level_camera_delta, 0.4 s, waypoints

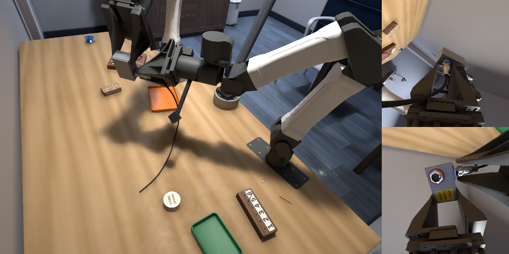R -143 281 507, -27 47 -84, 95 0 -31, 44. L -101 320 505, -95 2 31, -19 -82 -54, 30. Camera 542, 6 70 71, 100 -8 0

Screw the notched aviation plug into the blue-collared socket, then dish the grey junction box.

R501501500500500499490 L500502499591497470500
